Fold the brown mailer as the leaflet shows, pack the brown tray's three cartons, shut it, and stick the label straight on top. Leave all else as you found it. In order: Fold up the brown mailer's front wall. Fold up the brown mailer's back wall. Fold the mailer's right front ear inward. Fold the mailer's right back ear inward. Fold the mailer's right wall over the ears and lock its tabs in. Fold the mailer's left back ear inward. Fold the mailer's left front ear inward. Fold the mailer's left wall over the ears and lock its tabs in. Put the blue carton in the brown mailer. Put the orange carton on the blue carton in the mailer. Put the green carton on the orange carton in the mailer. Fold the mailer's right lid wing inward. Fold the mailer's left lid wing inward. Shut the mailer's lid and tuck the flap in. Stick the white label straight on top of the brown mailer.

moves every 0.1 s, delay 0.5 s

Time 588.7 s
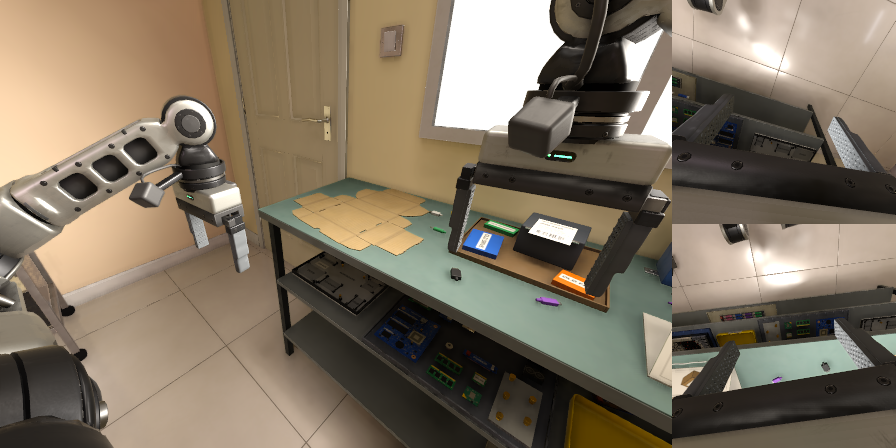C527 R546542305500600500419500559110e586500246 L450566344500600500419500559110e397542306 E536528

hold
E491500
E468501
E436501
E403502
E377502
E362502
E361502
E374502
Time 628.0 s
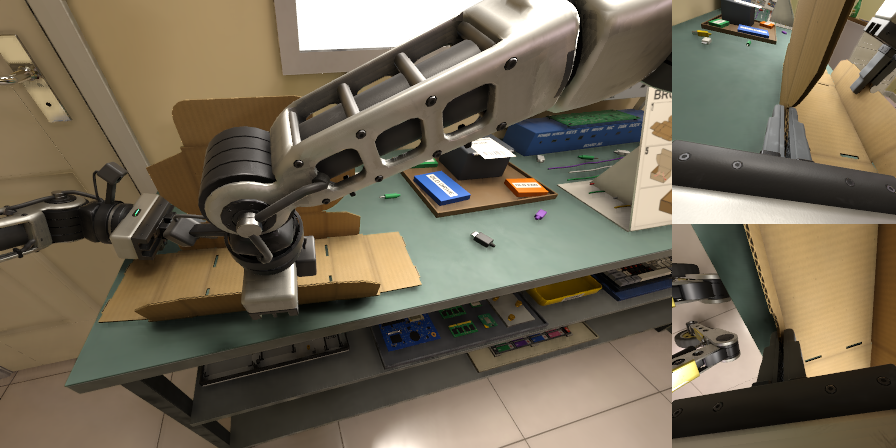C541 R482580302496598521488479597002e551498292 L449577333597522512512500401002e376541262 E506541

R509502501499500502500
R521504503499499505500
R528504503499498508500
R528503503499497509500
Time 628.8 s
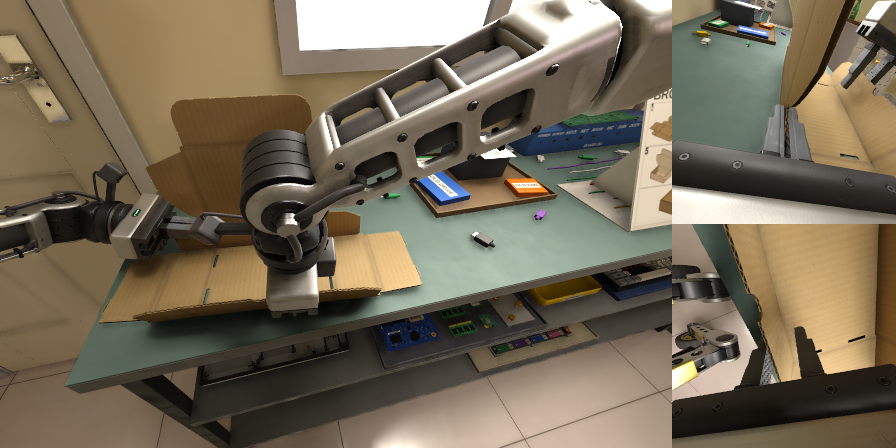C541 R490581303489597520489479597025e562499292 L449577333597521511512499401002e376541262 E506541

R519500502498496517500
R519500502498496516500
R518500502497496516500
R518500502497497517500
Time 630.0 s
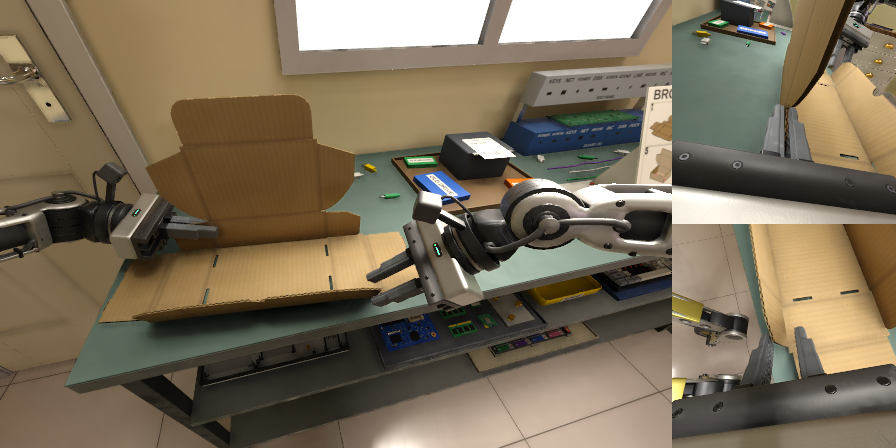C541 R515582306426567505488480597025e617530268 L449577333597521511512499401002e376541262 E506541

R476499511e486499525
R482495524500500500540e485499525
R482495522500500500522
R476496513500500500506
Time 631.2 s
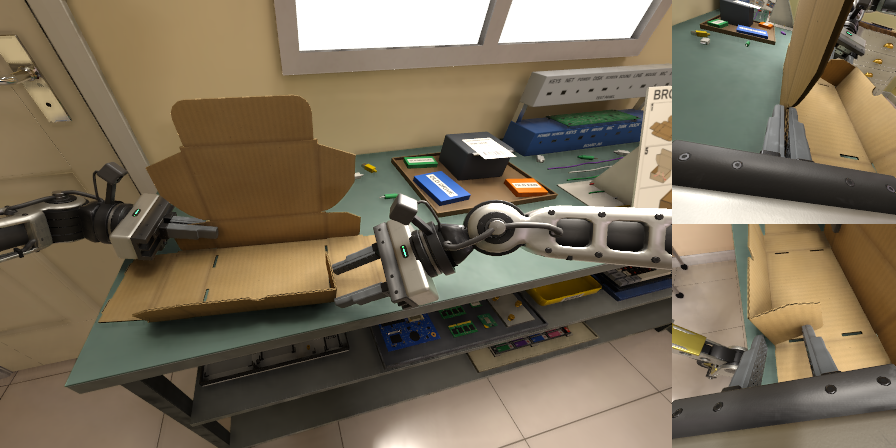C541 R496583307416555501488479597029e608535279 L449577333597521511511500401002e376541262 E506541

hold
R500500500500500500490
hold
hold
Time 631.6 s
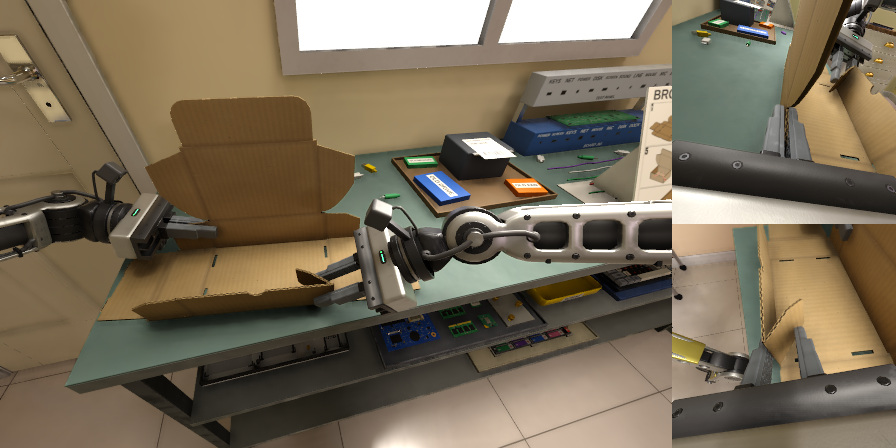C541 R492583305416554501488479597025e604533282 L449577333597521511511500401002e376541262 E506541

hold
R499499501500500500515
R502499504
R507499507500500500511
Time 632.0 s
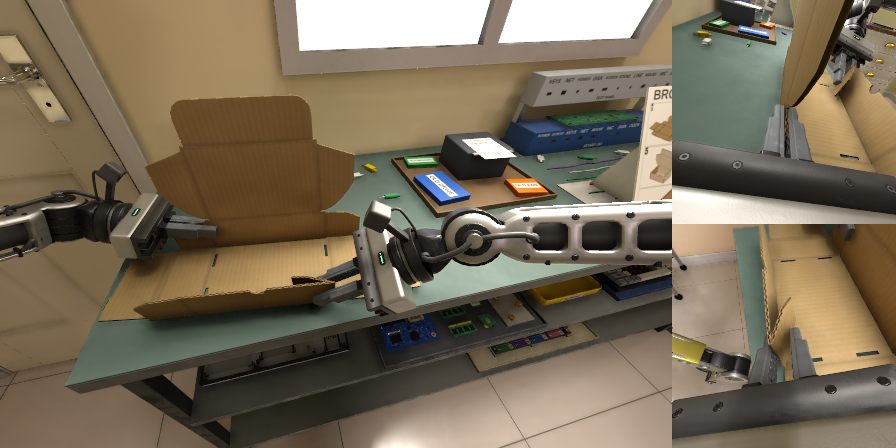C541 R492583305416555501488479597015e604533282 L449577333597521512512500401002e376541262 E506541

R521499510
R534499511499500500500
R537499516495500503500
R532498521489499507500
R527498524486499509500
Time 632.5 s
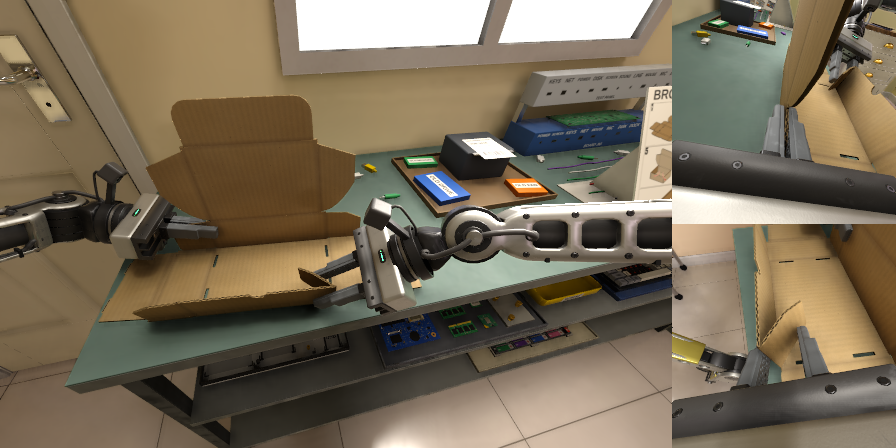C541 R494582307416555501488479597038e605534282 L449577333597521511512500401002e376541262 E506541

R524497525486499509462
R517498532490499507500e489510510
R508499542e479504522
R501499548499500501500e472502527
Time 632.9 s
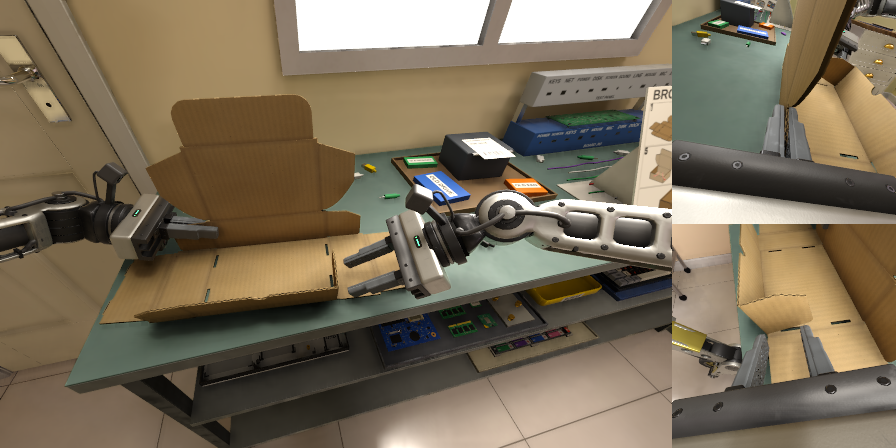C541 R508582314414550497488486598037e612542273 L449577333597521511512499401002e376541262 E506541

R497500549
R485501538
R471501521
R473501492
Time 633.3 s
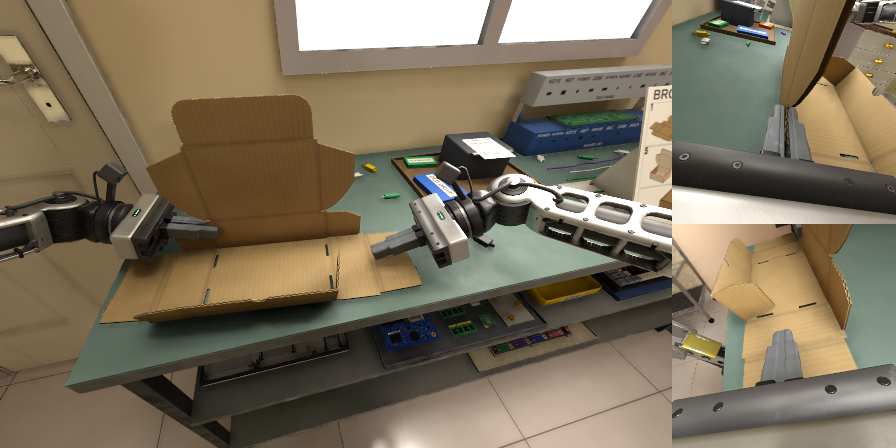C541 R515581328409540489488500599000e608547277 L449577333597521511512499401002e376541262 E506541

R479499464
R475499455
R476501468
R470500483e494495506
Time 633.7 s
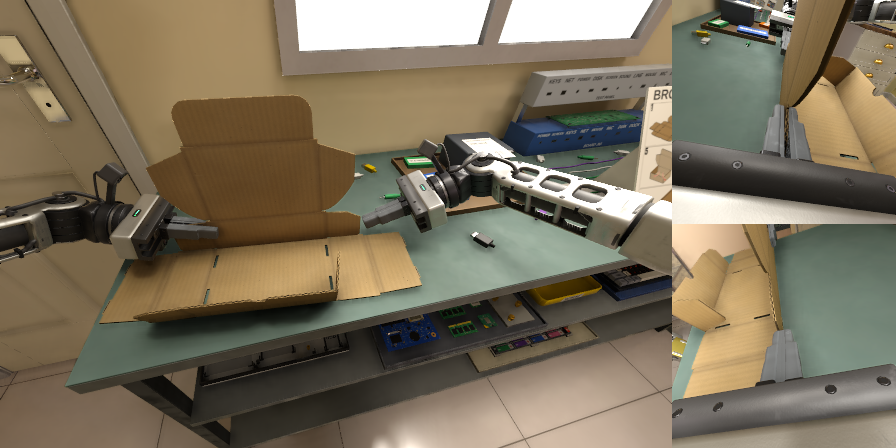C541 R509581344409541489488500599000e594548287 L448578333597521512512499401002e376541262 E506541

R467500495e483496513
R472500508
R479500516
R488500515
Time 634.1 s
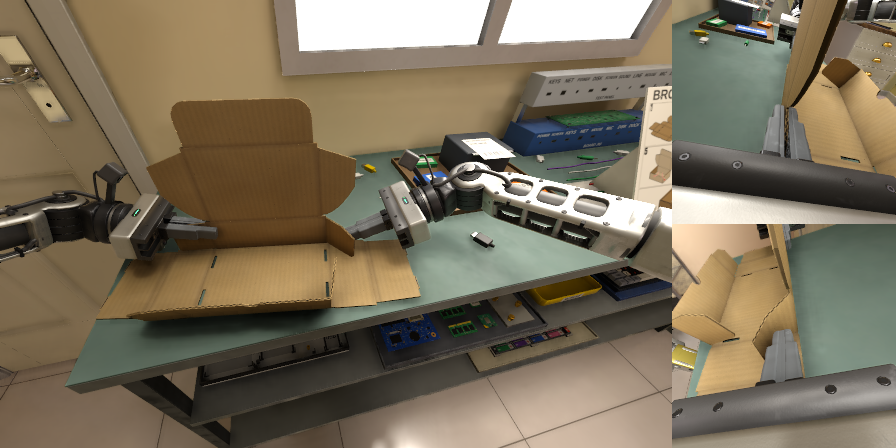C541 R500581330409540489488500599000e599548284 L449578333597521510510499401003e376541262 E506541

R496500506
R508500494
R519500483
R533500483
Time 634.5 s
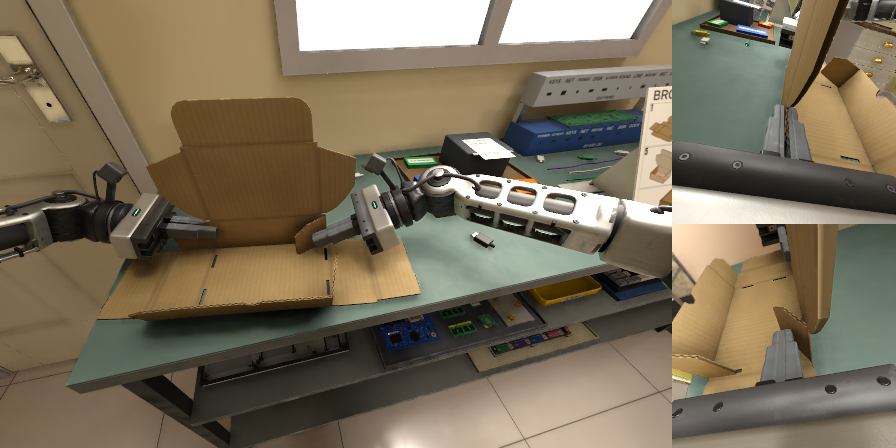C541 R488581333409540489488500599000e591548289 L449577333597521511512500401002e376541262 E506541

R543500487
R539500482500500501500
R528501470499499503500
R521500464499499505500
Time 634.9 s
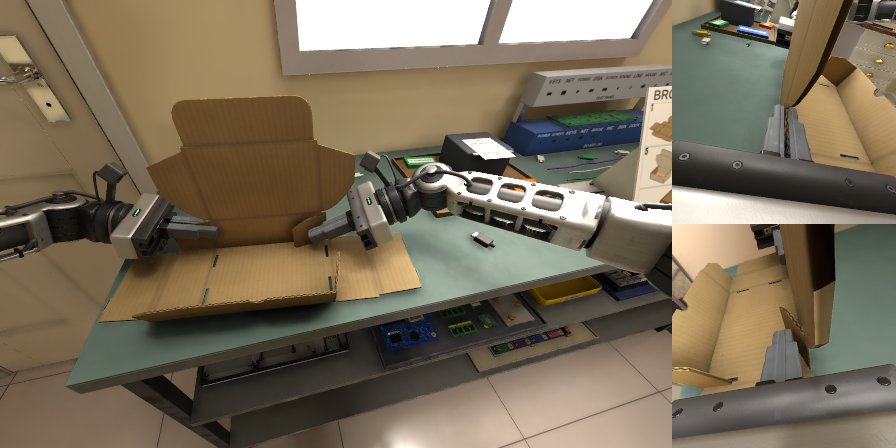C541 R491581330409540489488500599000e594548288 L449577333597521511512500401002e376541262 E506541

R520500463499500505500e526501469
R520500463499500505500
R520500464499499504500
R514500475500499503500 L498498500501500495500
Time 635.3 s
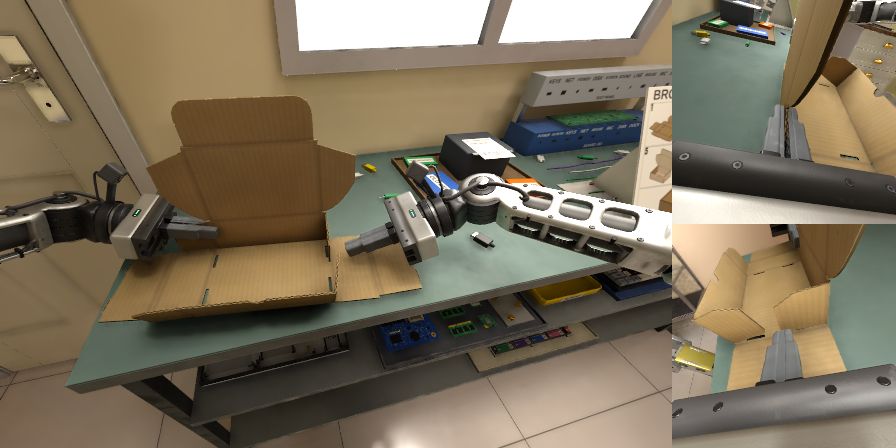C541 R507581321408539489488500599000e608548277 L449577333597521511511499401002e376541262 E506541

R506501488 L495494500502500490500
R501501496 L494493500502500487500
L494494499502500488500
R499501507 L497496499502500492500
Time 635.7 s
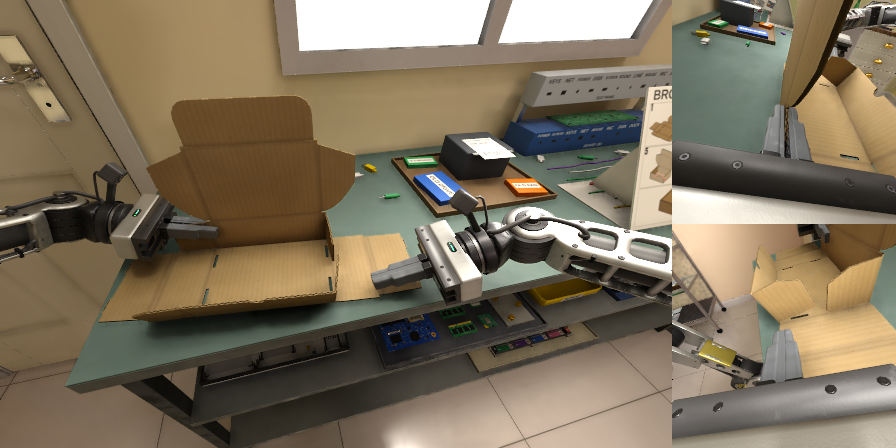C541 R517581304406531489488500599000e619549262 L449577333597520511511500401002e376541262 E506541

R497500516500500500540
R494498519500500500540
R493497518500500500540
R495498512500500500527
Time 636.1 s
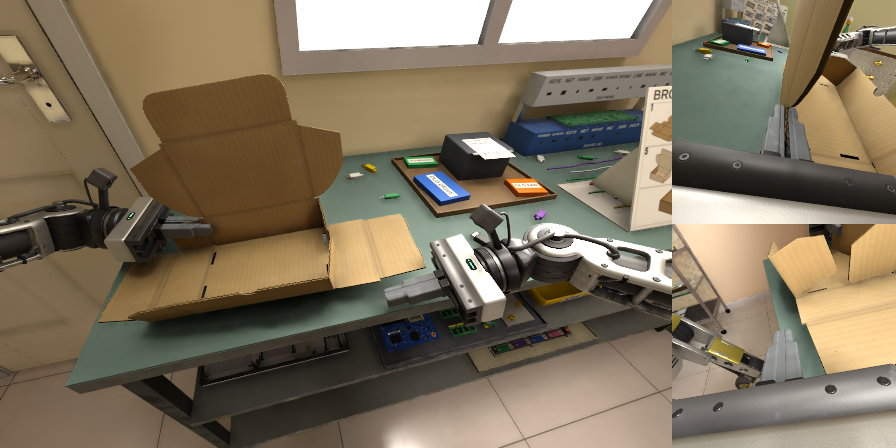C541 R517581302406531488488500599000e620549259 L447575333599505511511500401002e376543262 E506541

hold
hold
hold
hold
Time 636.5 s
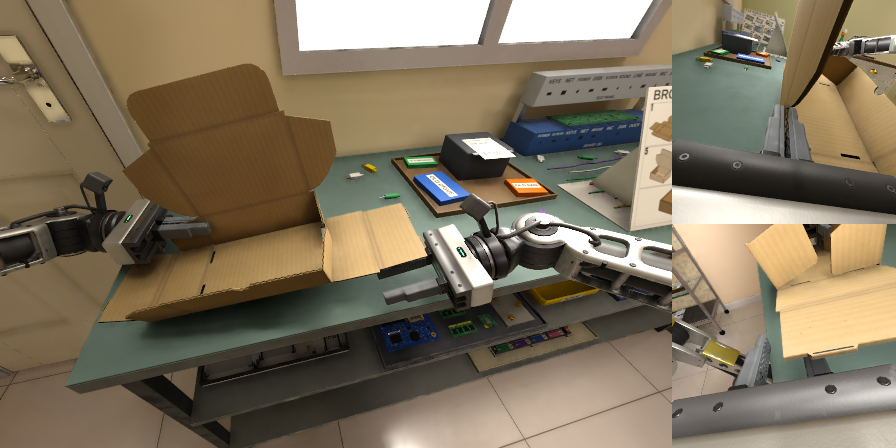C541 R515580309406531488487500599056e617550265 L447574333599502512512500401002e376544262 E506541

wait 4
R500501499
hold
hold
hold
R496493497503504497506 L502502500500500503500
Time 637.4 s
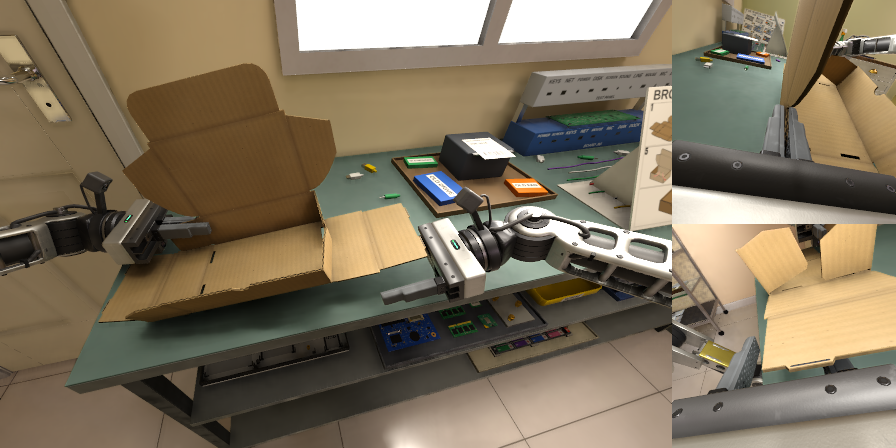C541 R515580310406531488488500599060e616550265 L447574333599502512512500401002e376544262 E506541

R492488495507508494518 L504504501499500507500
R490494493510510490500 L504505501499500509500
R490503493512510488500 L504506501499500510500
R490502495511508490500e501473505 L503505501500499509500
R492498498508506493500e498472508 L502503500
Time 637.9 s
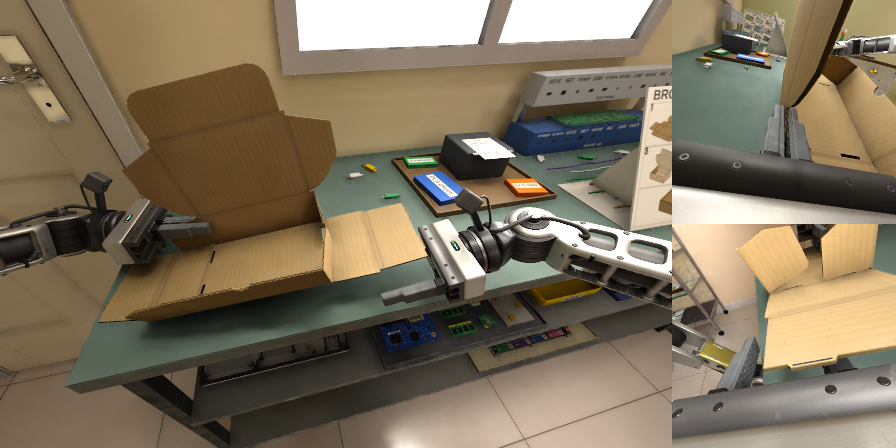C541 R515580309406531489488500599060e617549265 L447575333599503512512500401002e376543262 E506541

R493496500507505494500e496473510 L501503500500499504500
R493496500507504494500e494471510 L501502500500500503500
R493497499506504494500e490468512 L502502500500500503500
R491496498506504494500e489472512
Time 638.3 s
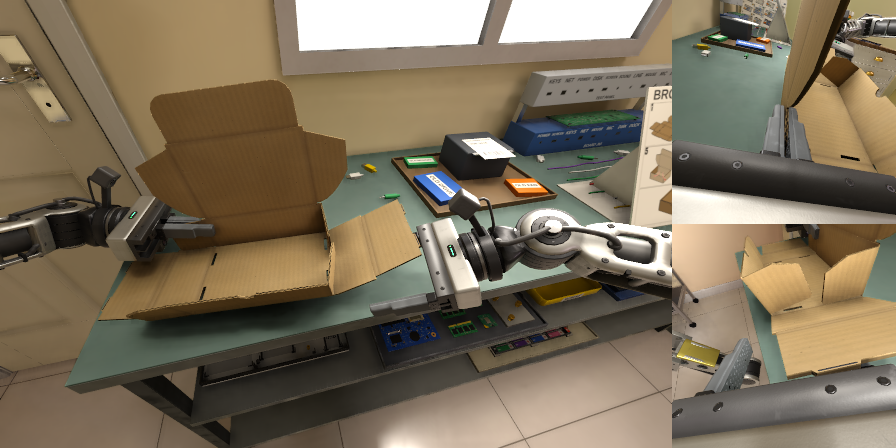C541 R510579306412546510503483599078e619539264 L449576333598516511511500401002e376542262 E506541

R488493498506504493500e490486512
R486492500506504493500e489504513
R485491503507505493500
R485491504507505492497
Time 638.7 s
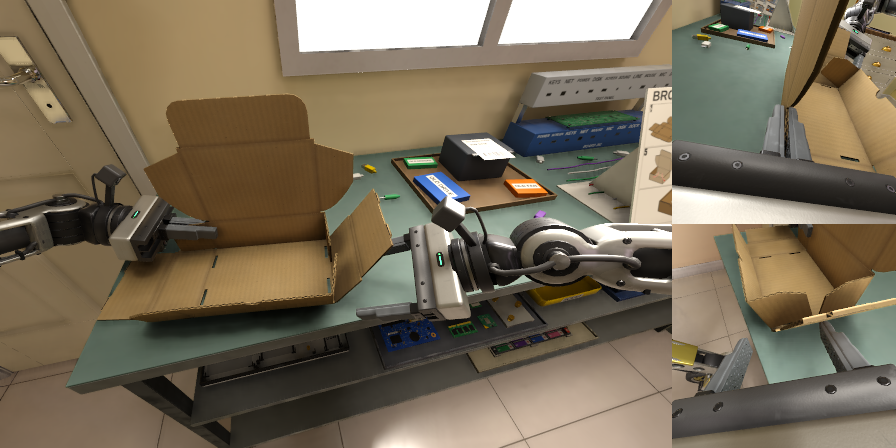C541 R508578306417552520507474596078e616526269 L449577333598519511511500401002e376542262 E506541

R485492510507503489500
R484495516507501487495 L500500501
R482496514505498485500
R481498508501495484496
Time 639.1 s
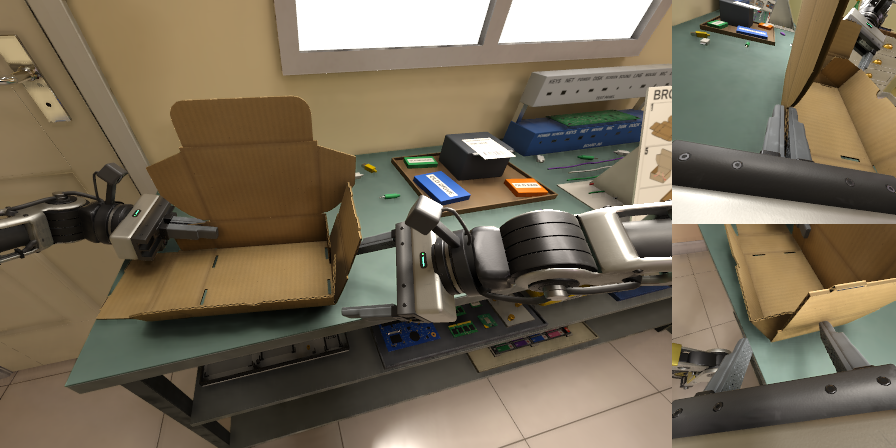C541 R503575306424558530509465593078e611524274 L449577333597520511511500401002e376541262 E506541

R482501503497492483500
R486505501494490482500
R490508500492489481500
R495511500492488479500
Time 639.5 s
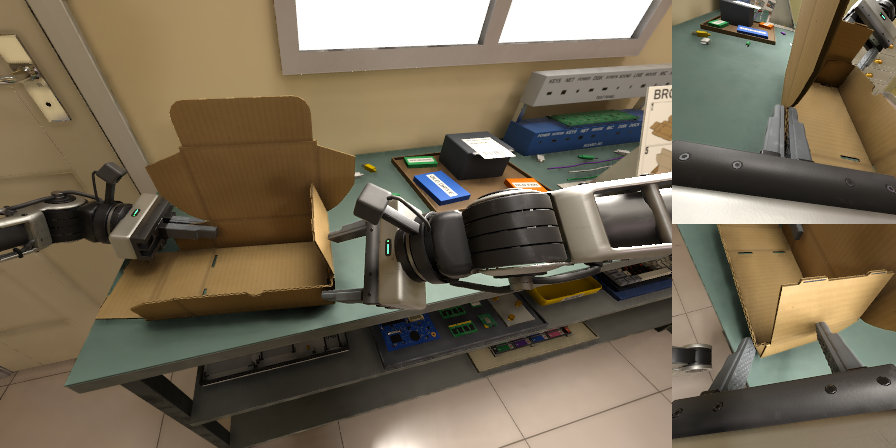C541 R496572310436566539506454589071e600518284 L448577333597521512512500401002e376541262 E506541

R500513500494486478503
R504514500497485480500
R504510501499489488500
R503505501
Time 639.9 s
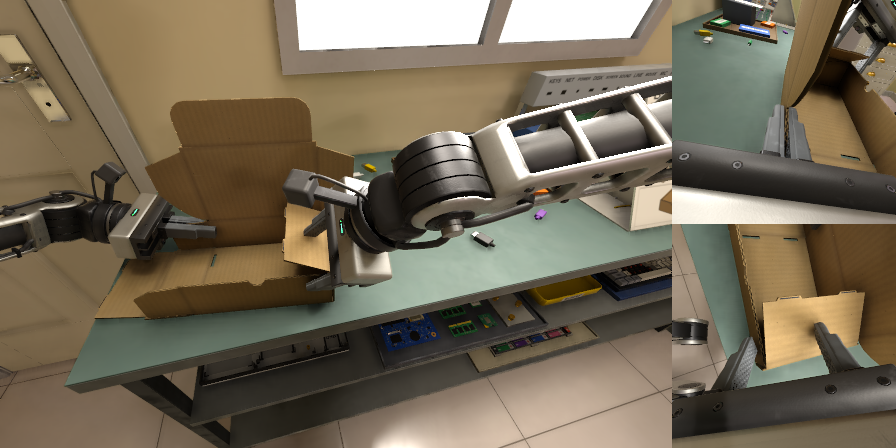C541 R490572311452583528484460590067e584506290 L448578333597522512512500401002e376541262 E506541

R502502501499499499500
hold
hold
hold
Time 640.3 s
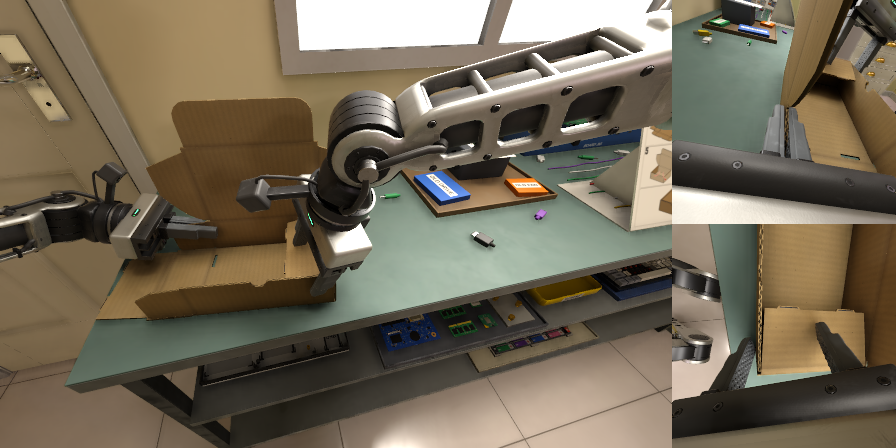C541 R490577311476596515455475586070e573505293 L449578333597522512512500401002e376541262 E506541

R509505500504485491522
R517508502509470483518
R515508510513464483500
R509507517515464486484
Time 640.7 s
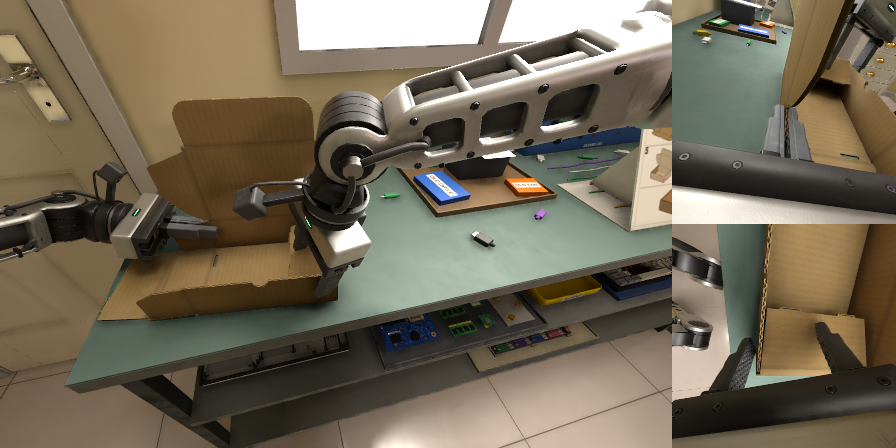C541 R491577311476596514454476586070e572505293 L449577333597522512512500401002e376541262 E506541

R502506523517465490500
R497505524517467493478e498499500
R496505520515471494500
R496506515514476493488
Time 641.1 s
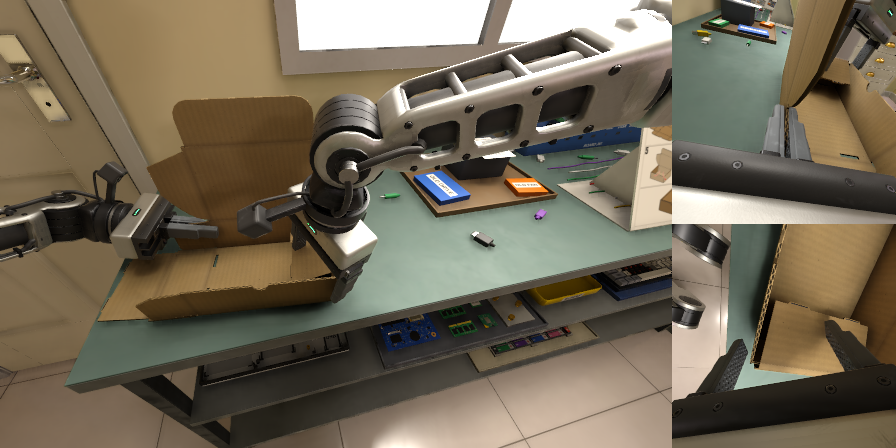C541 R495579312487597518429478566088e570504293 L449577333597522511512500401002e376541262 E506541

R498507511512483492500
R499507507510488490496
R501506506509493489500
R502504505509497490490
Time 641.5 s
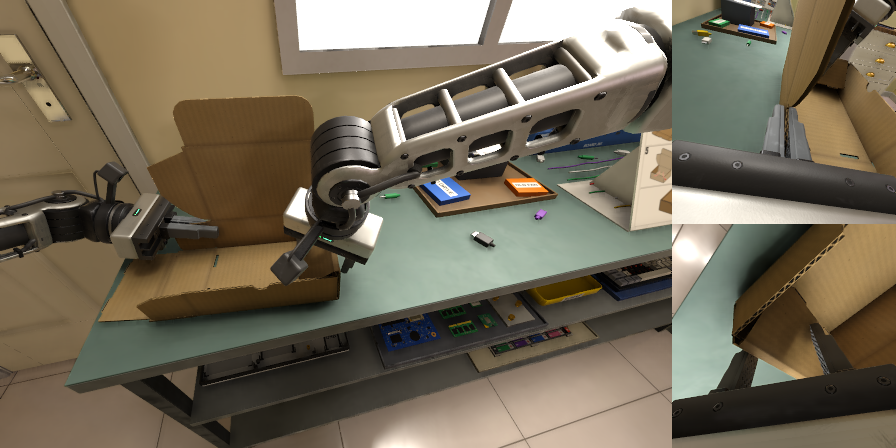C541 R495581321486592536404479516051e569504293 L449577333597522512512500401002e376541262 E506541

R505501504509500494488
R505498502509500499490
R506499502507501501490
R505500502505502500490
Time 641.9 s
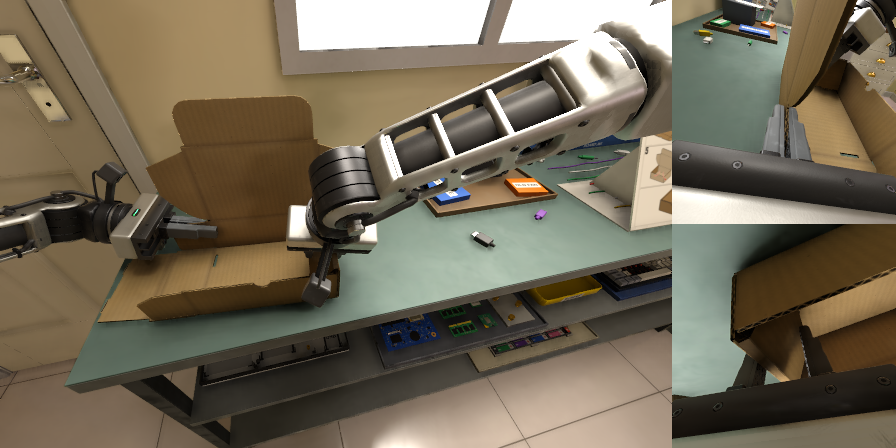C541 R494584325489587549401494488035e564503293 L449577333597521512512500401002e376541262 E506541

R504500502503502500490
R502500502502502499492
R500500501501502499494
R499500501500501500495
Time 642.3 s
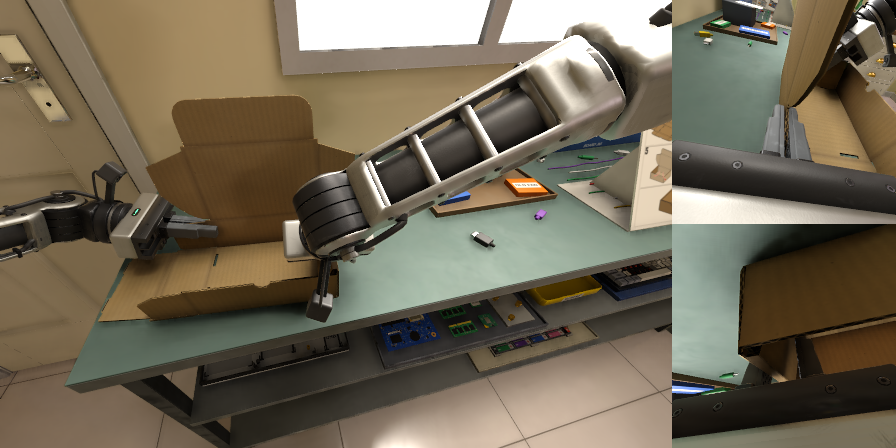C541 R496583326491581558401499486020e562501293 L449577333597521512512500401002e376541262 E506541

hold
hold
R500500501500502500500
hold
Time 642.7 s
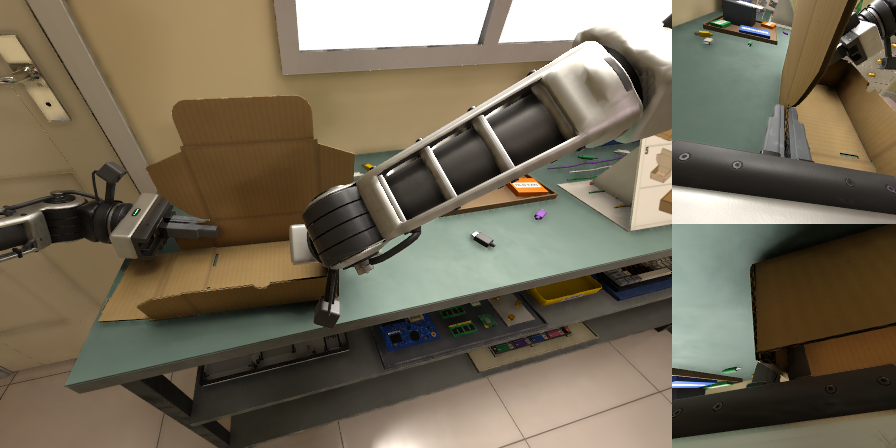C541 R497583326492579561401500487009e562501293 L449577333597521512513500401002e375541262 E506541

hold
R500502501500502500507
R500505501
R500508501
R500511500
R500514500
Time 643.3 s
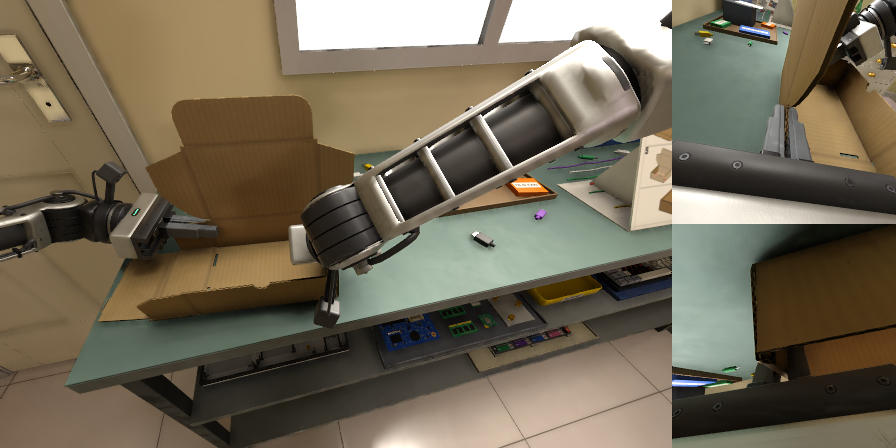C541 R497583326492579561401500486009e562501293 L449577333597521512513500401002e376541262 E506541

R500517500
R500517499
R500518500
R500518500
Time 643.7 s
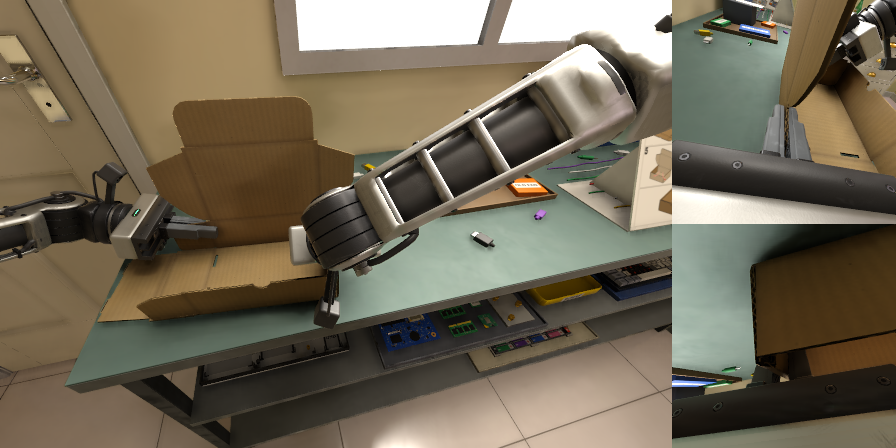C541 R497584327491578562401500486010e562502293 L449578333597522512513500401002e375541262 E506541

hold
hold
hold
hold
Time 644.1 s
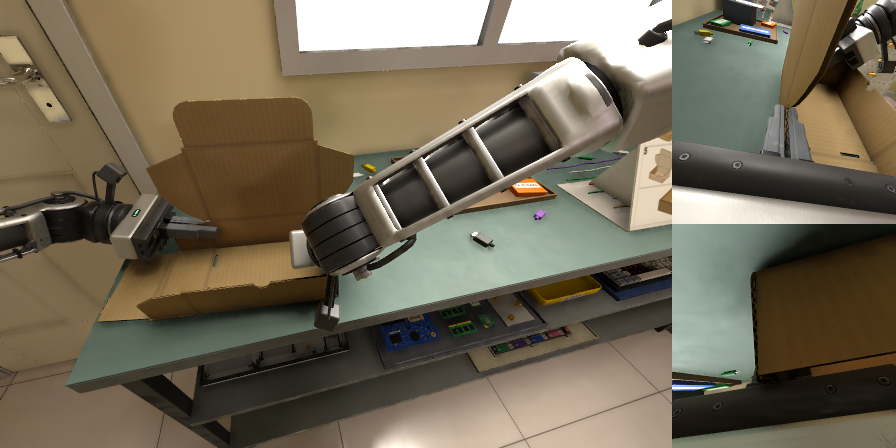C541 R497586327491579560401500486010e562503294 L449578334597522512513500401002e375541262 E506541

hold
hold
hold
R500508500501502500490 L502499499500501499531
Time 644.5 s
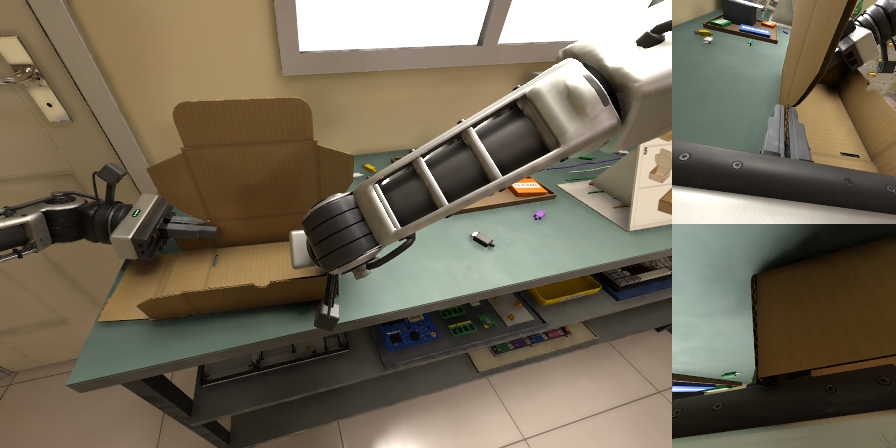C541 R497586327491579560401500486009e562503294 L449578334597522513513500401002e375541262 E506541

R500502500e495498500 L500499499
R500501501e495498500 L489500496500501502500
L475503493499500505500
L469505492499500507500
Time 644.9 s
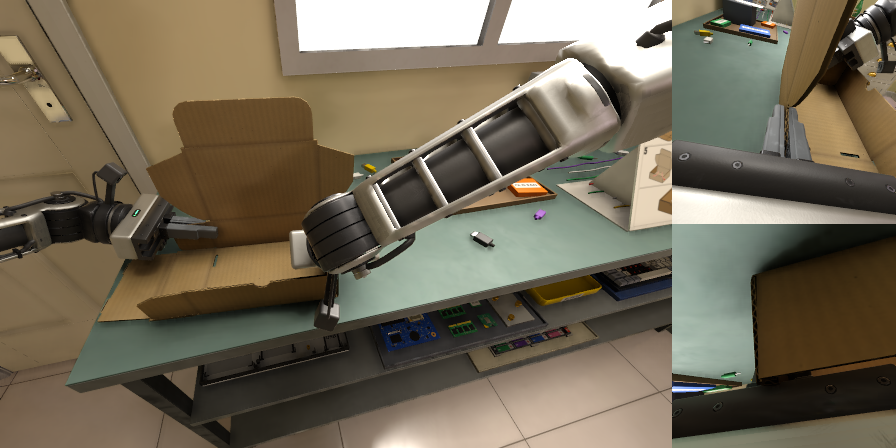C541 R497586327492580560401500486009e562503294 L449578333597522513513500401002e375541262 E506541

L472505490499500507500
L488506481499500510500
L506507472499500511500
R500501501 L519505474499500508500
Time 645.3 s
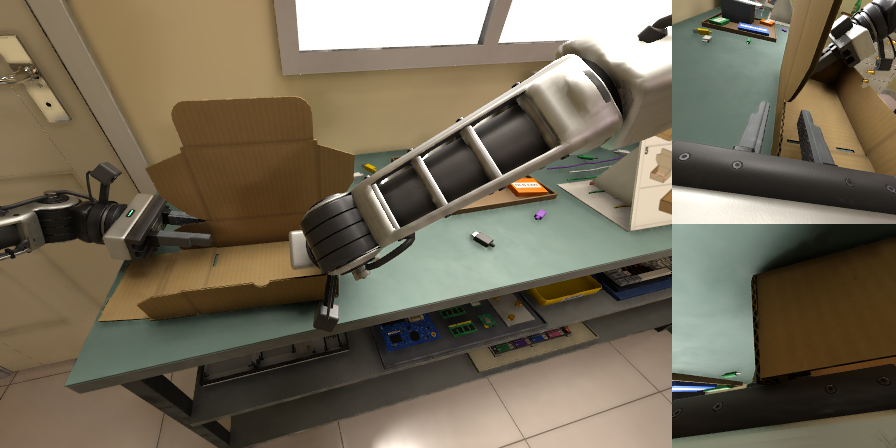C541 R497586326492579560401500487009e561502294 L442578331596526512512500401033e374540259 E506541

L526503482
L529501491
L525500495500500500540
R499501501501501501500 L498499496500500500540
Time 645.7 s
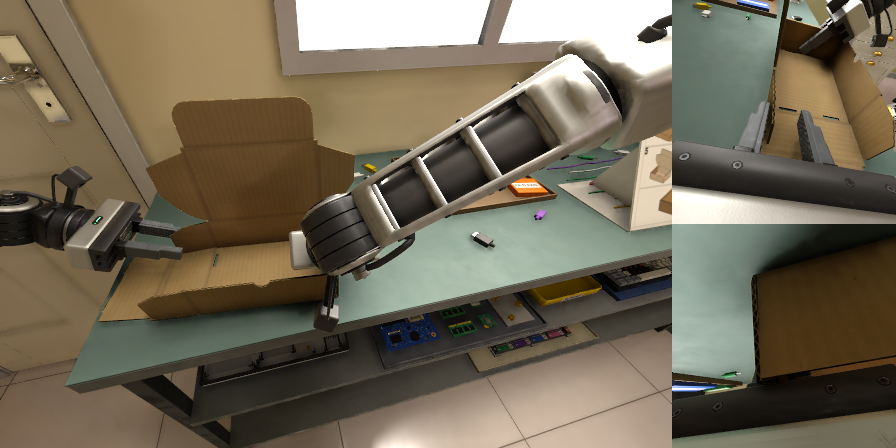C541 R497586326492579560401500486009e561502294 L438580324592538512513501401034e372535251 E506541

L468499494500500500539
L455500489
L458501483
L472501472
